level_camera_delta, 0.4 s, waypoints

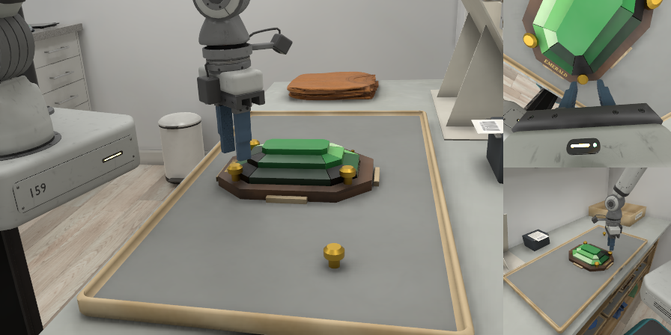R -41 253 755, 0 100 0, 52 0 -85, 37. Camera 340, -2 35 93, 100 7 0

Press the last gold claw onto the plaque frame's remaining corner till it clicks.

R567488362500500500500
